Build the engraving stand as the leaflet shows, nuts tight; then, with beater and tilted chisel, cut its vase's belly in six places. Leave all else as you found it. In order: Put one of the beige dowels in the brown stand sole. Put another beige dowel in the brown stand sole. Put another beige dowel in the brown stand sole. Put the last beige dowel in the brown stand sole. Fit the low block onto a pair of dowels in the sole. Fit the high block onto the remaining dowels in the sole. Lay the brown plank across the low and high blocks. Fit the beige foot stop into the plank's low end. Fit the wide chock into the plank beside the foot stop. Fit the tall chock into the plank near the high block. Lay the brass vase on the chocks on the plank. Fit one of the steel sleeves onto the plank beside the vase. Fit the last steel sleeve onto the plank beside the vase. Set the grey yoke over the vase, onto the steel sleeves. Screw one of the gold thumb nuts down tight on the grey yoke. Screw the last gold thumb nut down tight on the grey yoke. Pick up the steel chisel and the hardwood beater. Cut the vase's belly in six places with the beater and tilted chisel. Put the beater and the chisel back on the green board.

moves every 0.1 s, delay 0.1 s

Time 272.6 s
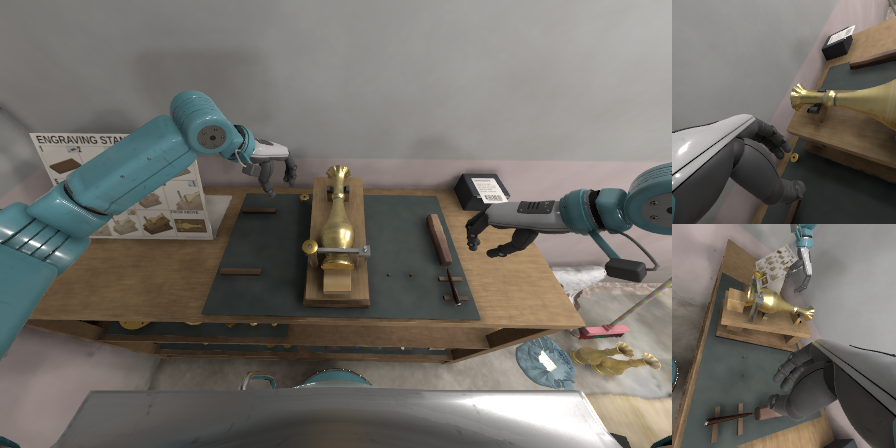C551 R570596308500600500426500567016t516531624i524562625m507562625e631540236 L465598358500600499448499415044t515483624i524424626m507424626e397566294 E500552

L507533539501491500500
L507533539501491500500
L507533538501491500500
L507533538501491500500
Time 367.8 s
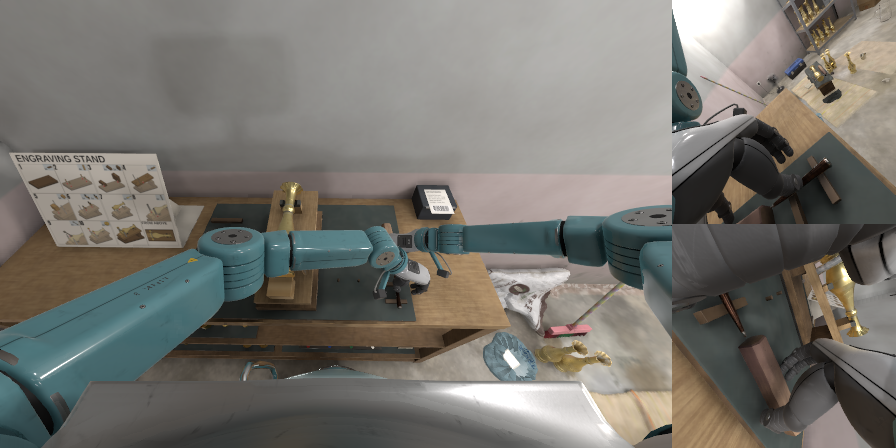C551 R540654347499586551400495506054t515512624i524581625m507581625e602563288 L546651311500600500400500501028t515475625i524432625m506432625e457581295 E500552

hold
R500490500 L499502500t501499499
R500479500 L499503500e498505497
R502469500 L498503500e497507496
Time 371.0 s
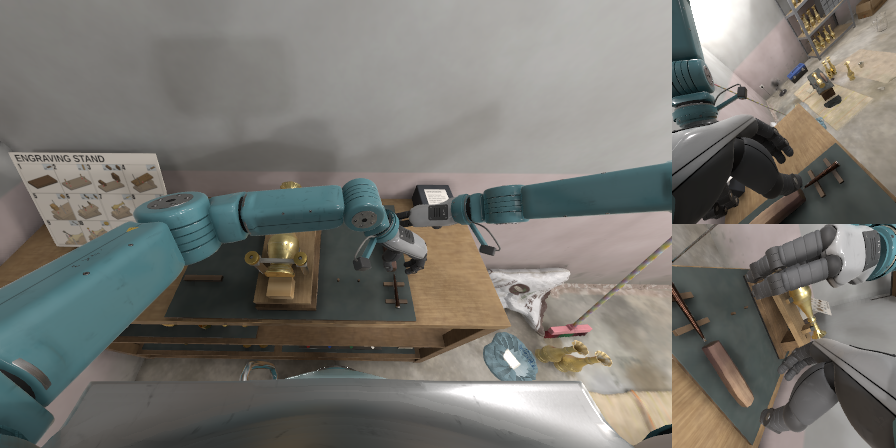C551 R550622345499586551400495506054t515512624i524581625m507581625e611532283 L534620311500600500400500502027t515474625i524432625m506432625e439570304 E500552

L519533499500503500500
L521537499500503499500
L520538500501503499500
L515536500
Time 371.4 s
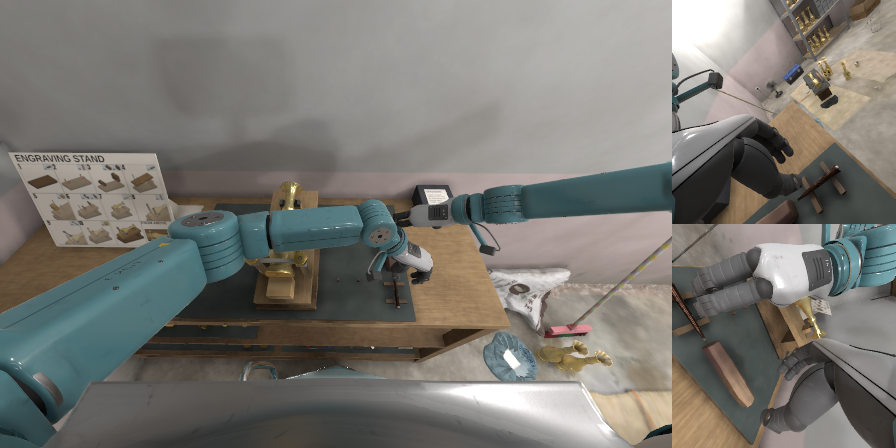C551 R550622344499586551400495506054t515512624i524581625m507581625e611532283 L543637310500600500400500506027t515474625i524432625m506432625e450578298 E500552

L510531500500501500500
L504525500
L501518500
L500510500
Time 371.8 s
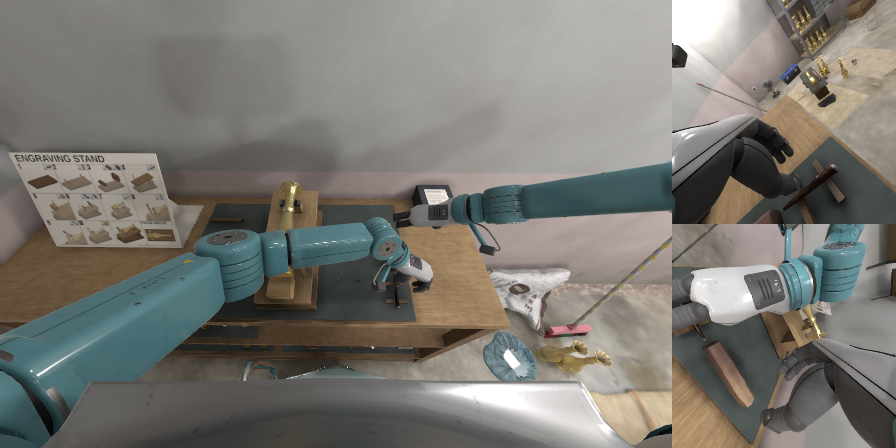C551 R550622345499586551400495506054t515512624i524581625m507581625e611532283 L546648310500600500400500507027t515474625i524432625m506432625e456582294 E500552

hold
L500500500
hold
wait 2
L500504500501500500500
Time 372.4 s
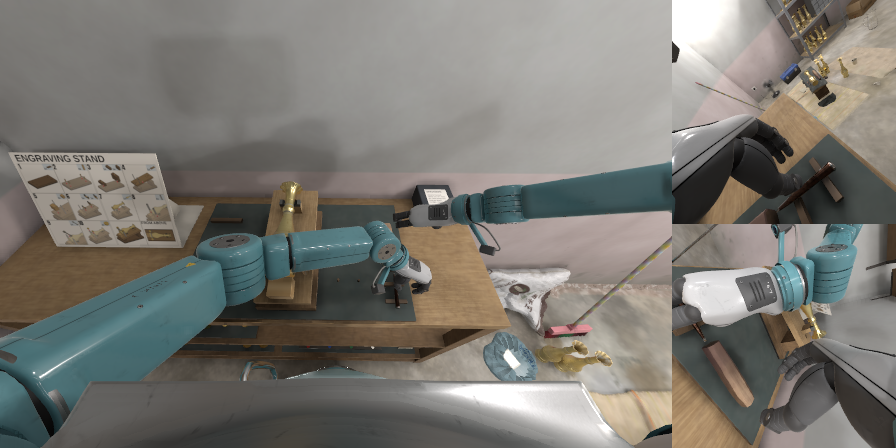C551 R550622345499586551400495506054t515512624i524581625m507581625e611532283 L546649310500600500400500507027t515474625i524432625m506432625e456582294 E500552

L500508500
L500508500
L500505500
hold
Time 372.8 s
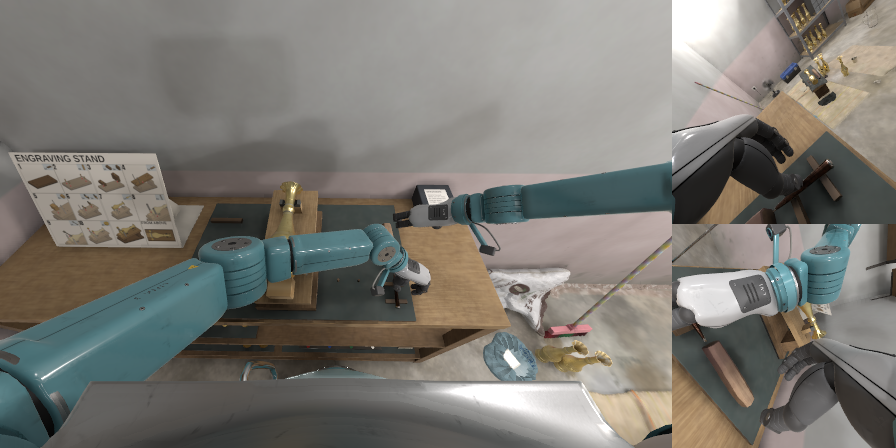C551 R550622345499586551400495506054t515512624i524581625m507581625e611532283 L546651310500600501400500507027t515474625i524432625m506432625e457583293 E500552

L500504500t500500499
hold
hold
L499502499
hold
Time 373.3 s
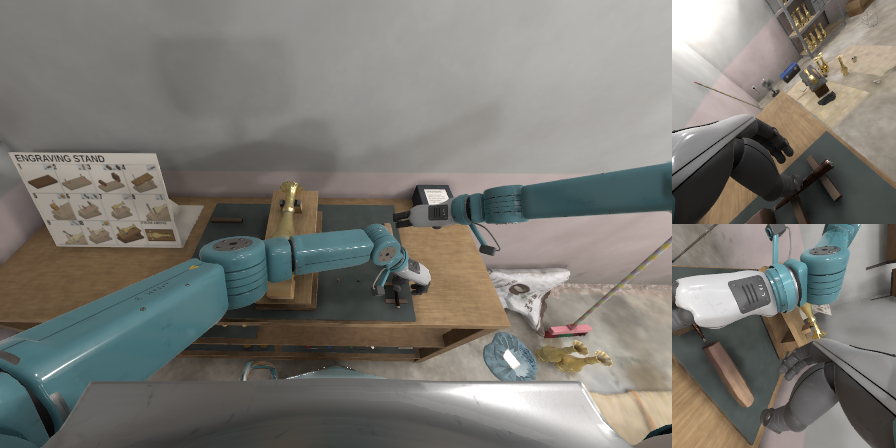C551 R550622345499586551400495506054t515512624i524581625m507581625e611532283 L546651310500600501400500507028t515474624i524432625m506432625e457583293 E500552

L498502500
L496502500
L496502500t500500501
L496502500t500501501e495498502
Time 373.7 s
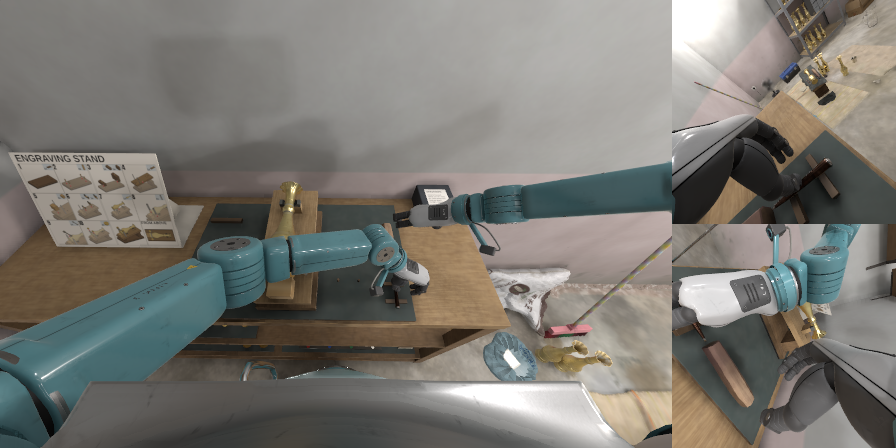C551 R550622345499586551400495506054t515512624i524581625m507581625e611532283 L545651310500600501400500507026t515473624i524432625m506432625e456583293 E500552

L495502500
L496501500
L498495500
L499490500t500501500
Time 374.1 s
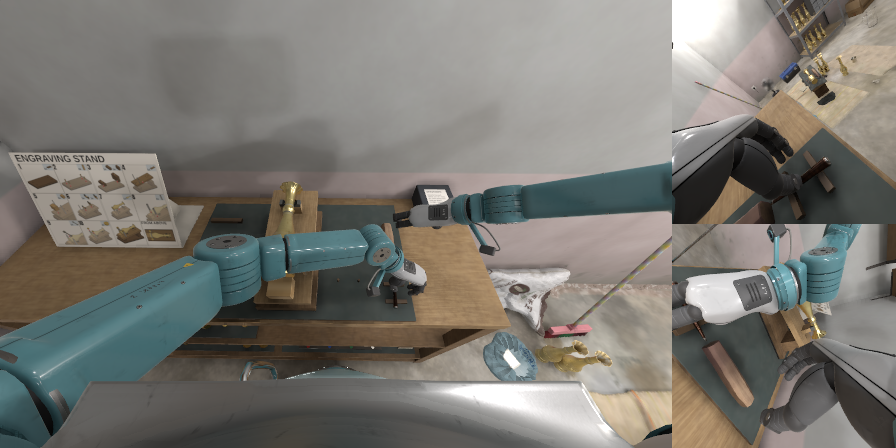C551 R550622345499586551400495506054t515512624i524581625m507581625e611532283 L543651310500600501400500507027t515474624i524432625m506432625e454583294 E500552

L499484500
L499478500
L497470500
L494464500
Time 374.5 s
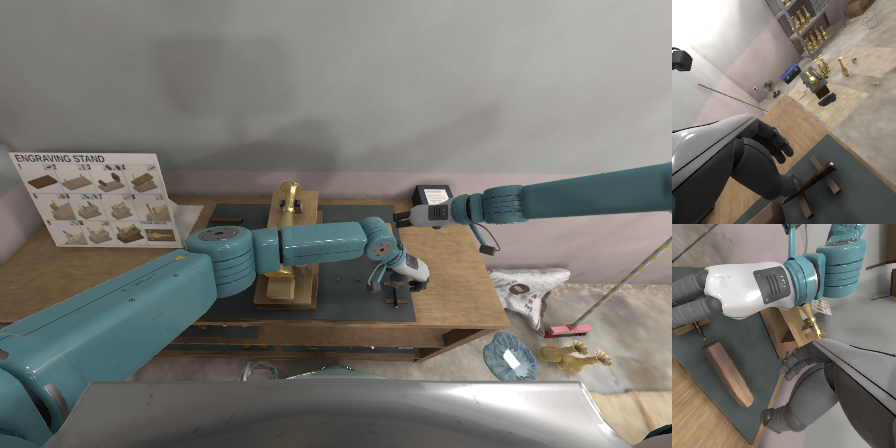C551 R550622345499586551400495506054t515512624i524581625m507581625e611532283 L542641310500600501400500507028t515475624i524432625m506432625e450579297 E500552

L490462500
L487462501
L486464501e482482511
L487469500e484483510
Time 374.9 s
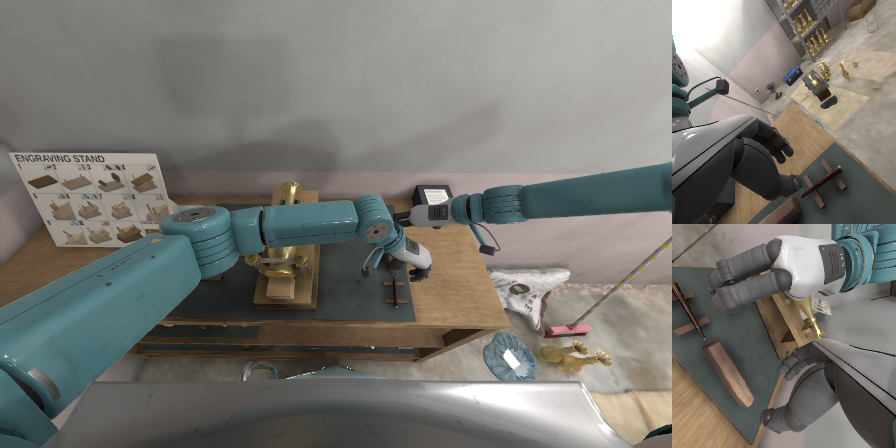C551 R550622345499586551400495506054t515512624i524581625m507581625e611532283 L537626311500600501400500507028t515475624i524432625m506432625e443573302 E500552

L490476500
L493483500
L497491500
hold
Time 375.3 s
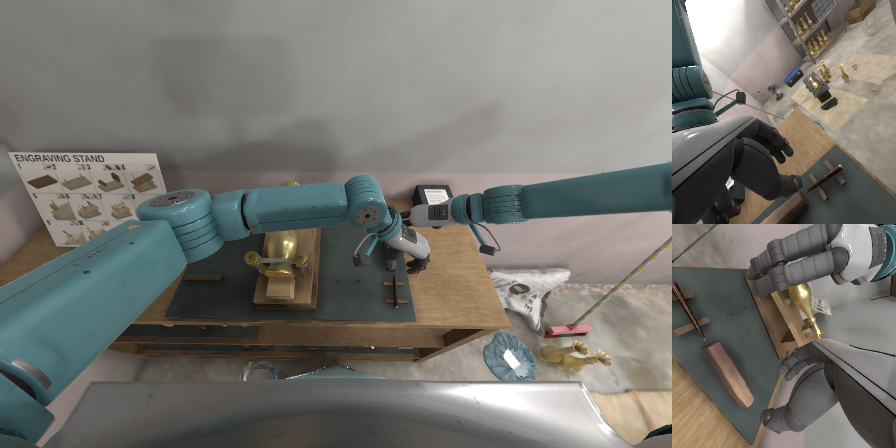C551 R550622345499586551400495506054t515512624i524581625m507581625e611532283 L534618311500600501400500507028t515475624i524432625m506432625e439569305 E500552

hold
hold
hold
hold
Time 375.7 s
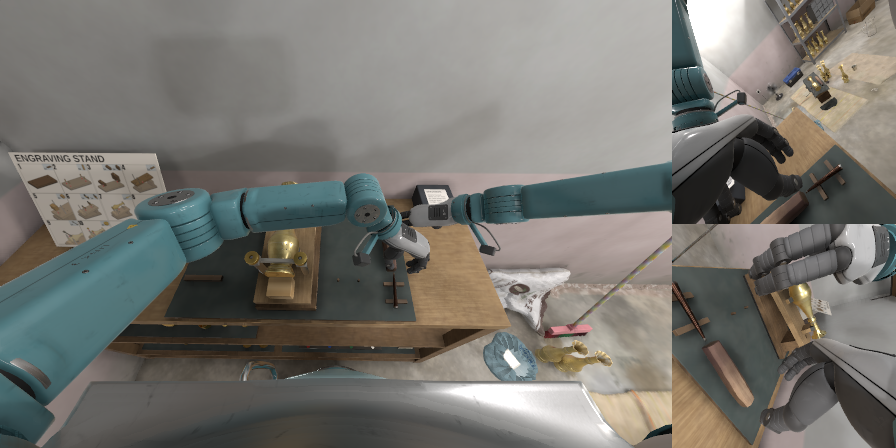C551 R550622345499586551400495506054t515512624i524581625m507581625e611532283 L534618311500600501400500507028t515475624i524432625m506432625e440569305 E500552

hold
hold
hold
hold
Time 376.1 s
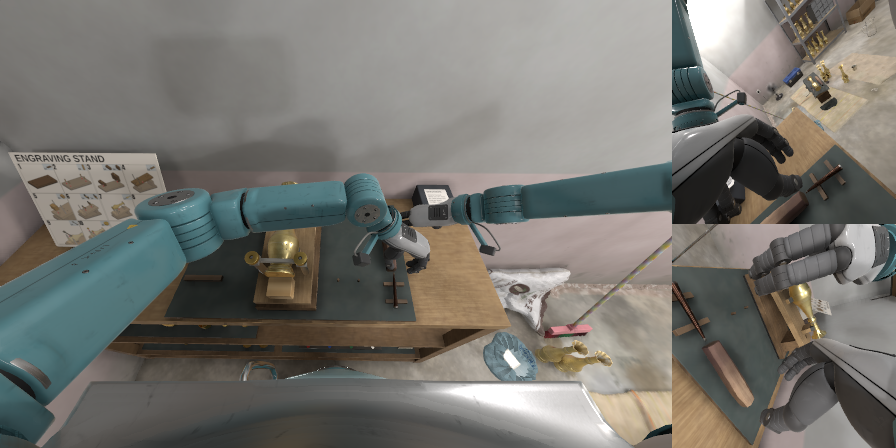C551 R550622345499586551400495506054t515512624i524581625m507581625e611532283 L534618311500600501400500507028t515475624i524432625m506432625e440569305 E500552

done
